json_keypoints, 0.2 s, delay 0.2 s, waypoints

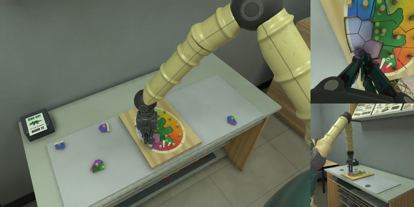R 699 -50 68, 0 0 -100, -77 -64 0, 5. Camera 215 369 944, 50 -48 -72, -71 -70 -2
{"arm": {"points": [699.1, -49.8, 187.7, 708.8, -42.2, 67.6, 689.3, -58.3, 67.7]}}

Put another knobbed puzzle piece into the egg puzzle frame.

{"arm": {"points": [698.5, -50.0, 175.7, 709.2, -41.9, 55.7, 688.6, -59.3, 55.7]}}
